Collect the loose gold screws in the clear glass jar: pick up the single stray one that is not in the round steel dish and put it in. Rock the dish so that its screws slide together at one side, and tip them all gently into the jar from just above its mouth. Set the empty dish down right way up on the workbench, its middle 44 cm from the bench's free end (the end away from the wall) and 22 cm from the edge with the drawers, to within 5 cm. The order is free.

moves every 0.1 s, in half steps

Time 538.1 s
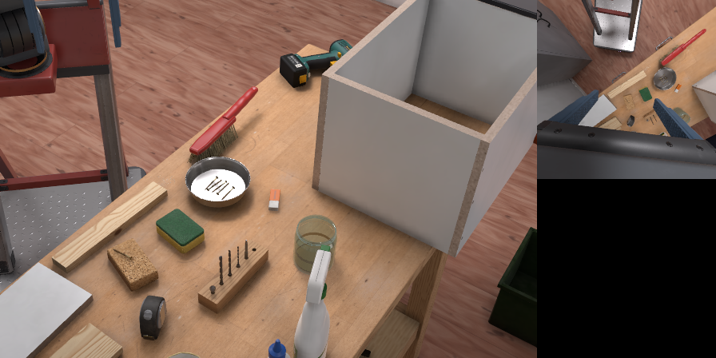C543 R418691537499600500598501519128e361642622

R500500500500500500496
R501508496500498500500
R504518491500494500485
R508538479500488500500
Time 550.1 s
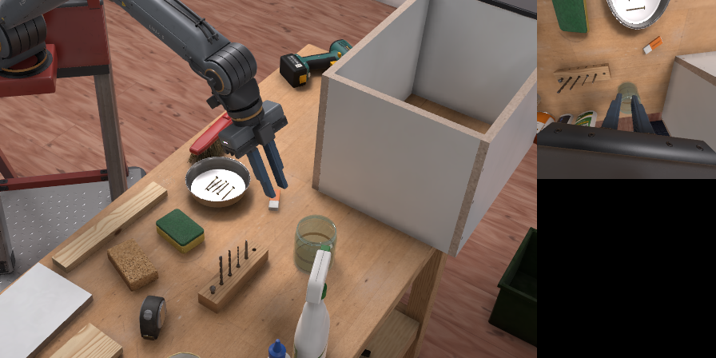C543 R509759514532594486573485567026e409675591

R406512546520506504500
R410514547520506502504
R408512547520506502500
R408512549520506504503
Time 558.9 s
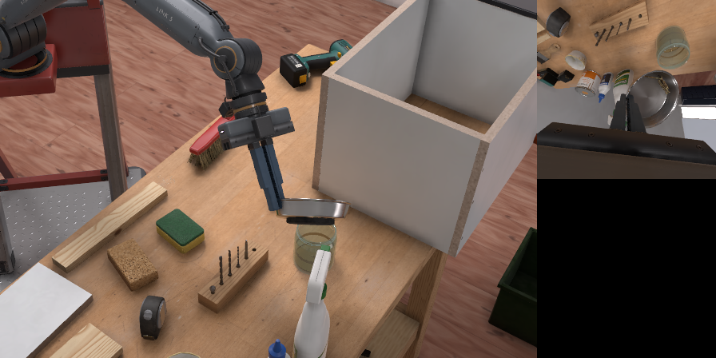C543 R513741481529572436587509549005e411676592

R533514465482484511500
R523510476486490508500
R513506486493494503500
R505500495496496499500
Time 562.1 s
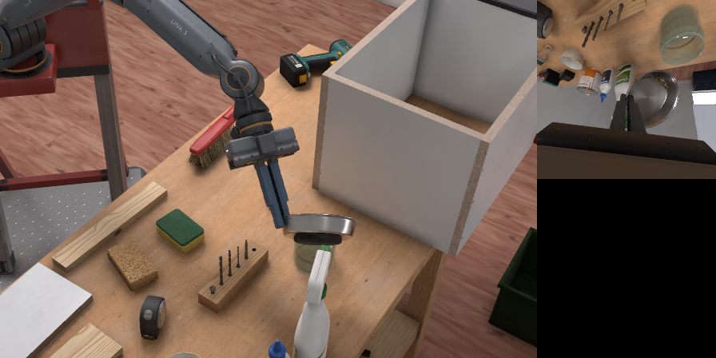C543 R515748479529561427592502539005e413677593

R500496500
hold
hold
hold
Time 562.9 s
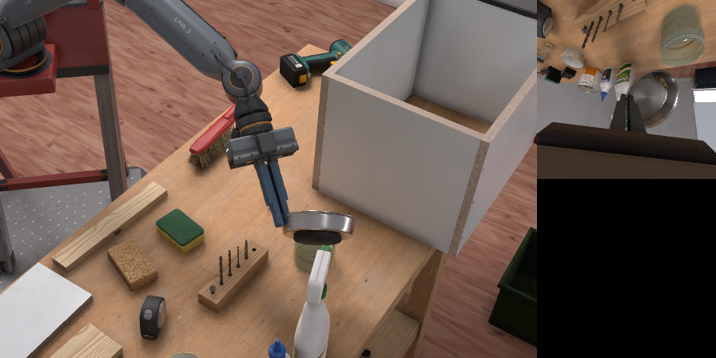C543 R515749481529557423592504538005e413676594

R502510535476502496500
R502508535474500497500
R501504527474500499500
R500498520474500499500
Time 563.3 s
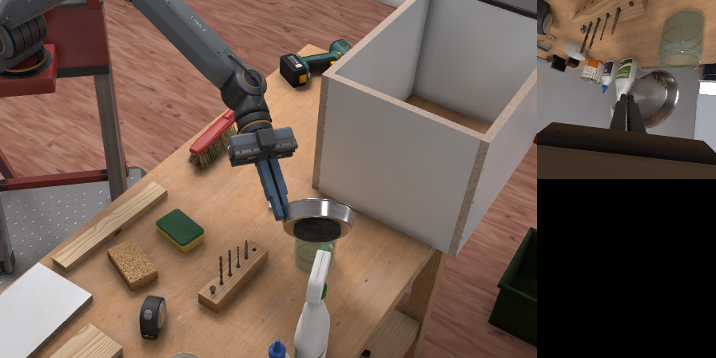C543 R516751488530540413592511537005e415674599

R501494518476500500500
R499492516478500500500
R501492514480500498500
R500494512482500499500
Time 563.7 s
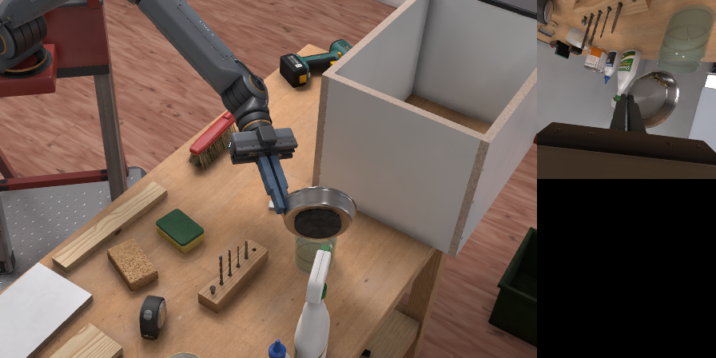C543 R516749491530526408592516535005e417675602

R500494510484500499500
R500492512484500499500
R500494512486500500500
R500494510486500500500
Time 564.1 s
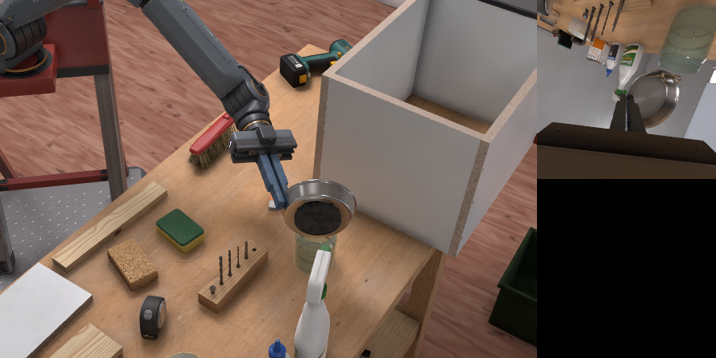C543 R516748494530516406592521533005e419676603

R501494508486500500500
R498496510486502500500
R498496510486502500500
R500496510486500500500
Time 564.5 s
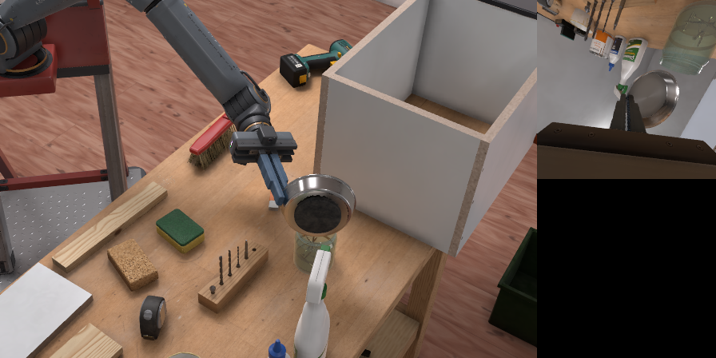C543 R516748496529506405592524530005e421678603

R500496512486500500500
R500496512484500499500
R500496512484500499500
R500498510488500498500
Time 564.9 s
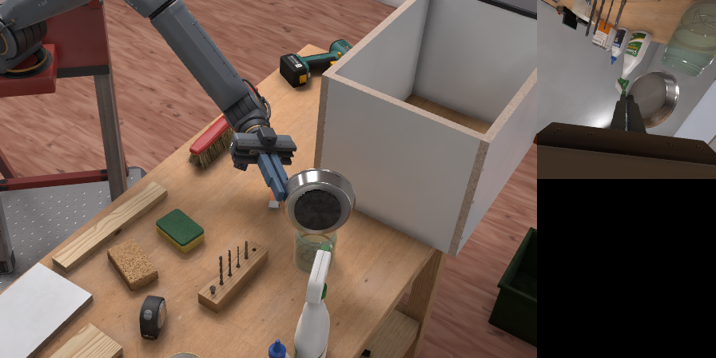C543 R516747498530496405592528528005e423681603

R501496508490500498500
R499498504
hold
hold
R500498500498500498500
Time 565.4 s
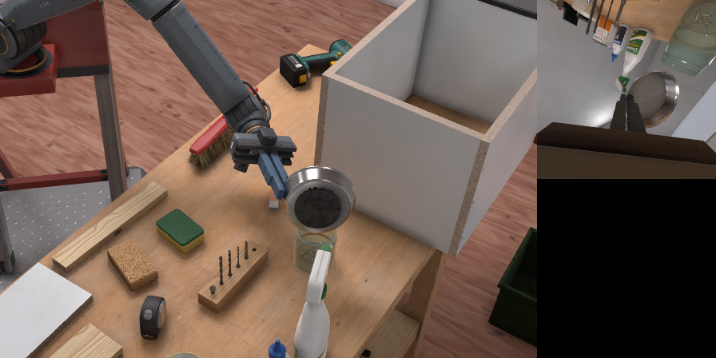C543 R516747499530493405592528527005e424682603

hold
hold
R499490506504500499500
R498480512510500500500
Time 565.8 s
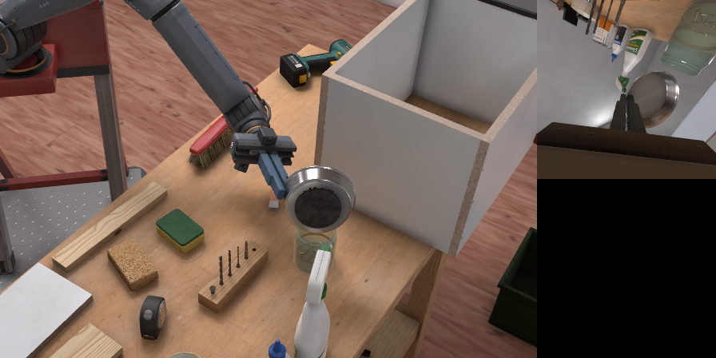C543 R516747500530494405592528527005e424681604

R488466524519500497500
R476464534527500497500
R455474545531498497500
R436494550535498498500
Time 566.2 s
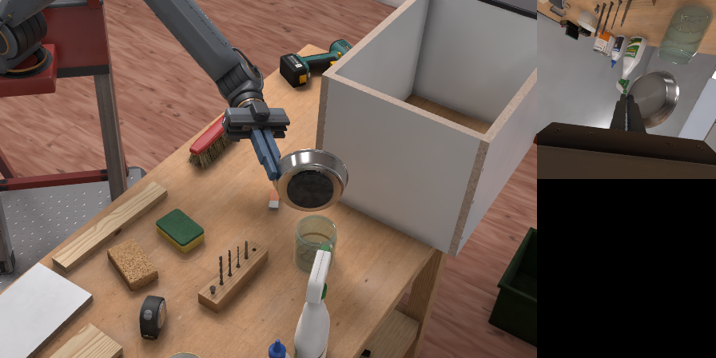C543 R511741507530512406592522533005e413668610

R422504551537498498500
R416512552536498500500
R413516554536500500500
R415516554537500498500
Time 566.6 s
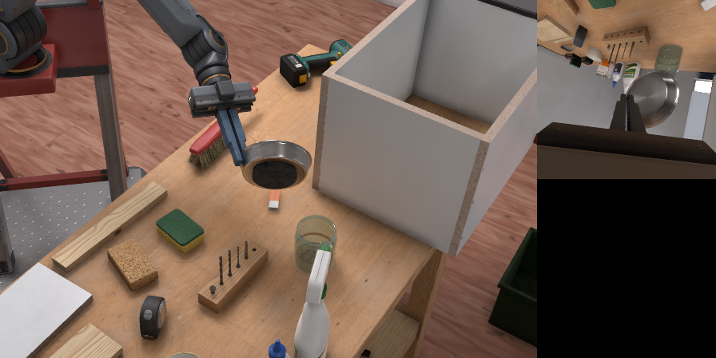C543 R495743517532535412591514539005e394653618

R423516555539498499500
R435520557538498501500
R452522563536500500500
R466524565537500498500
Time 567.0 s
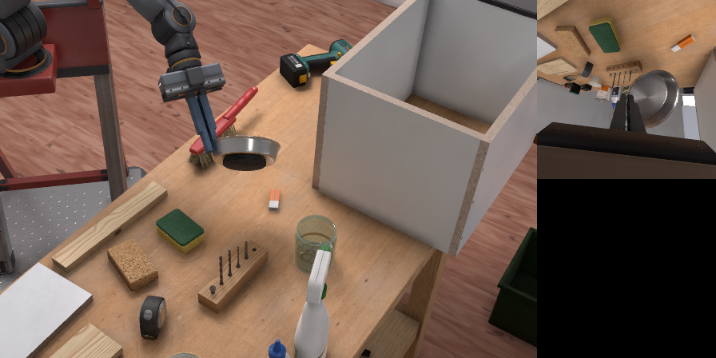C543 R478748532532562428590502543005e378645625

R482528568539498499500
R498530569538498501500
R514532572538498501500
R527534576539498499500
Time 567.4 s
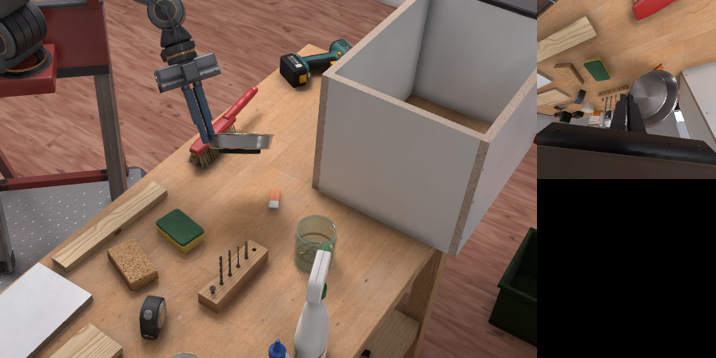C543 R477754547532580449590491543005e374644627

R543538579539498499500
R555540581539498499500
R564542583539498499500
R570542584537496498500
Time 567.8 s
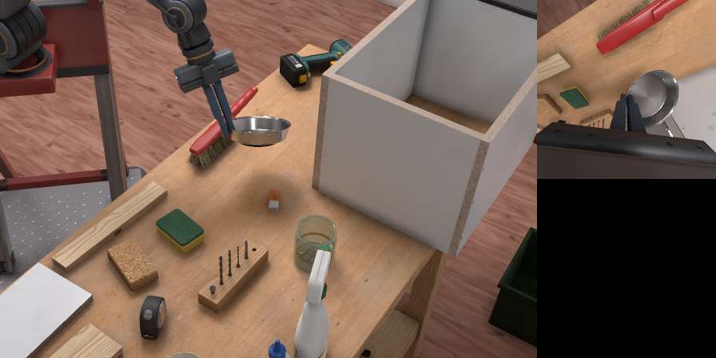C543 R486762562533590471590481540005e382646624

R571546582536496500500
R566548577536498500500
R557556565533498500500
R545566553529498499500
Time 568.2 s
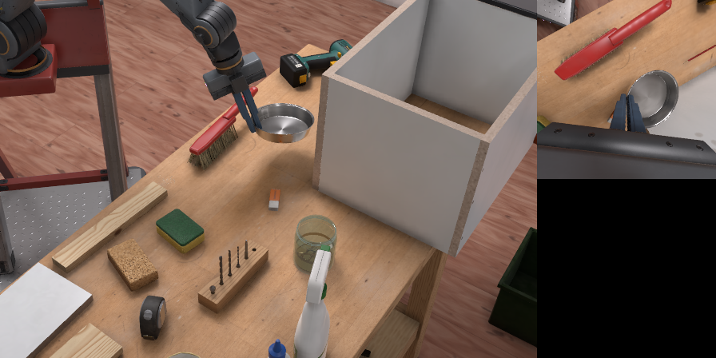C543 R501773581531595499589471535005e396653620

R530574536523500498500
R517572519514500499500
R506556509508500499500
R502538502506500499500
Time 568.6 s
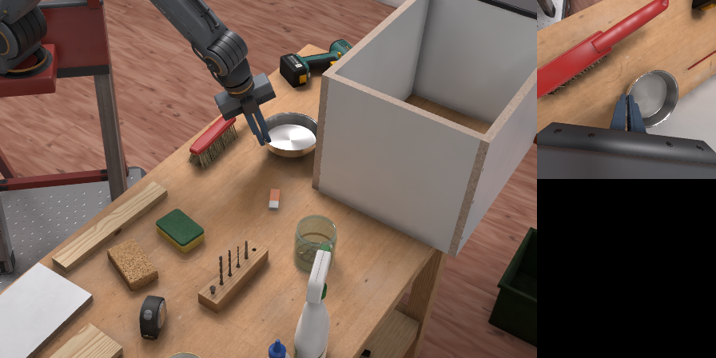C543 R506788586531595510589467531005e405660615

R500516500
R500504500
hold
hold
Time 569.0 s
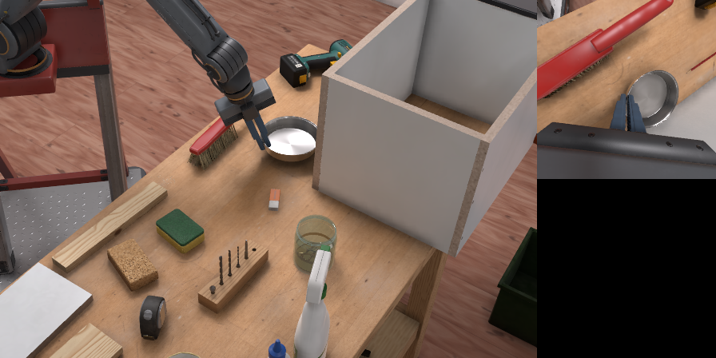C543 R506791586531594511589467531005e406661614

hold
R500502500
R500506500
R500508500
R500506500
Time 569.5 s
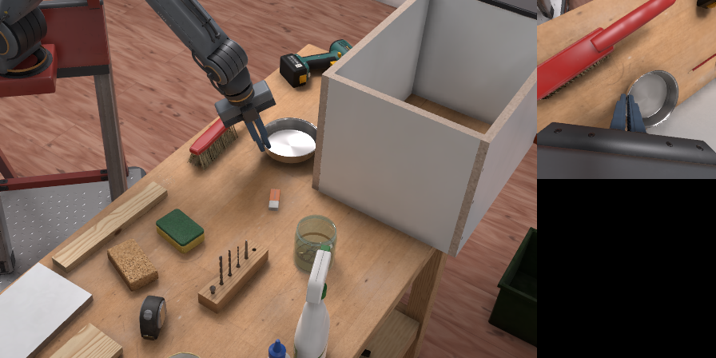C543 R506792586531594511589467531005e407661614

R500506500502500498500
R500506500
R500498500
hold
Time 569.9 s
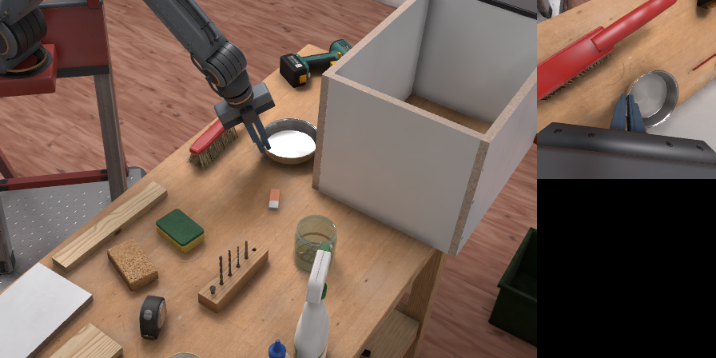C543 R506793586532594512589466531005e407662614

hold
hold
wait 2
R500500500500500500525
hold
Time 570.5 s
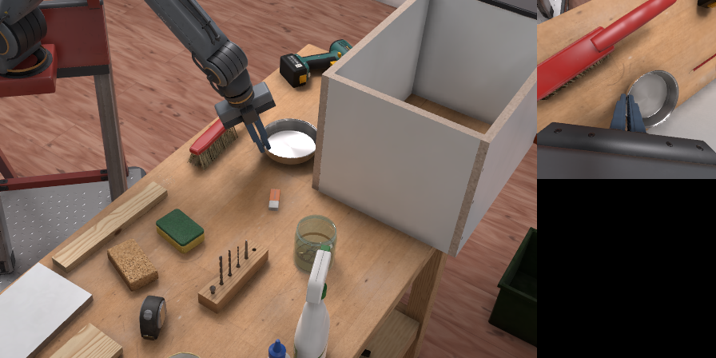C543 R506793586531594512589467531005e407662614

hold
hold
hold
hold
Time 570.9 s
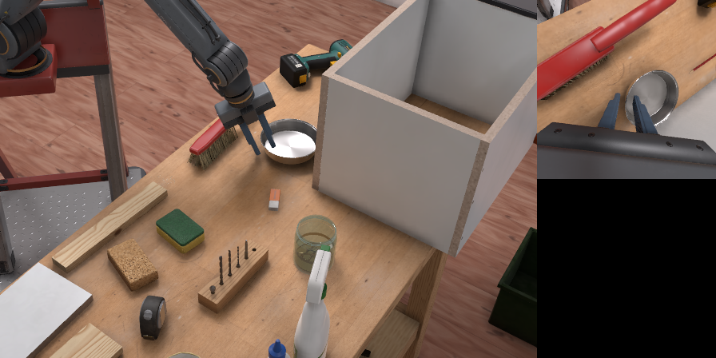C543 R506793586531594512589467531030e407662614

R500496500
R496488499
R492474497500500500504
R489456496
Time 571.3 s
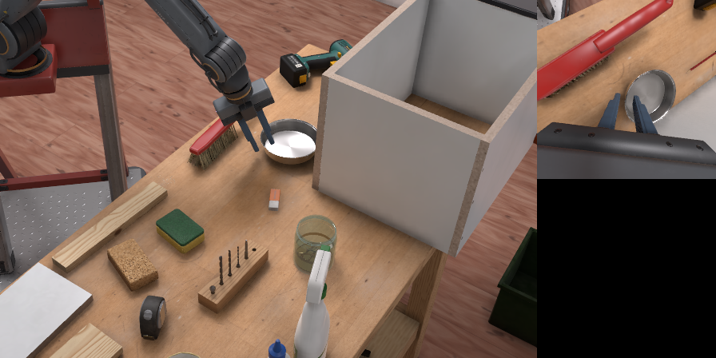C543 R505790586531594512589466531030e406660614

R487438496500500500523
R490422498
R496416499500500500540
R498420500
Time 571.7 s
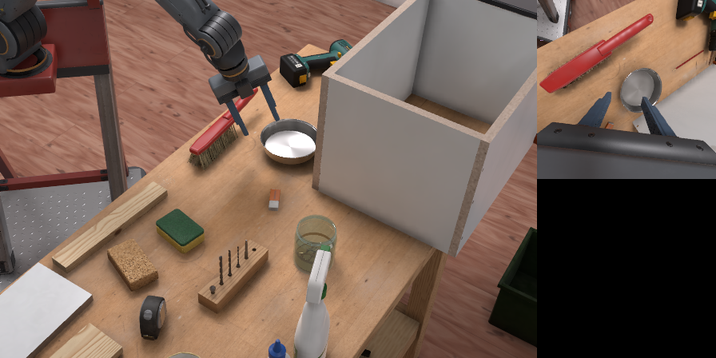C543 R503774585532594512589466530070e398655617

R498434500500500500505
R500454500
R500472500
hold
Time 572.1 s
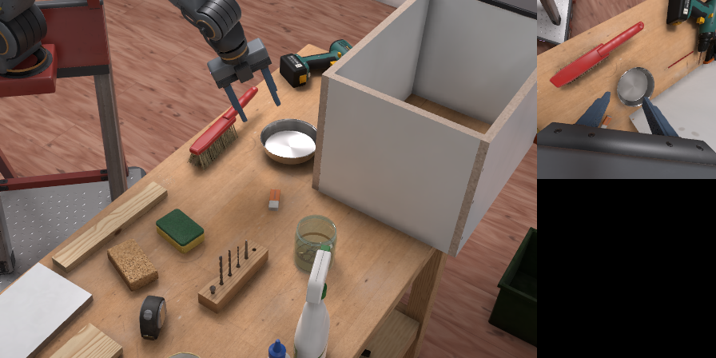C543 R503763585532594511589466530075e394652619

hold
hold
hold
hold
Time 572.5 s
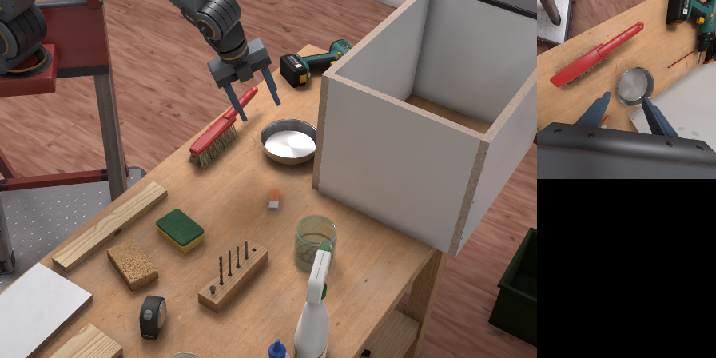C543 R503763585532594512589466530075e394652619

hold
hold
hold
hold
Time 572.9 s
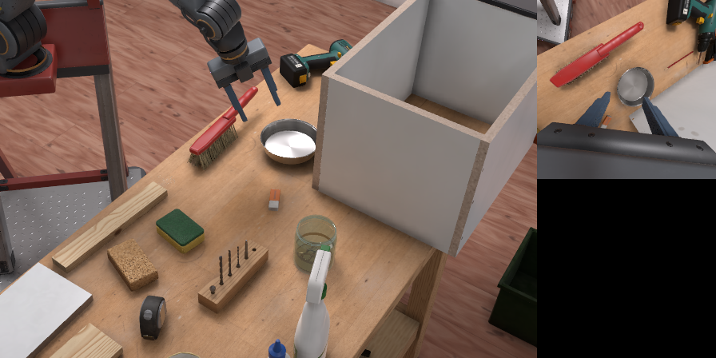C543 R503763585532594512589466530075e394652619

done
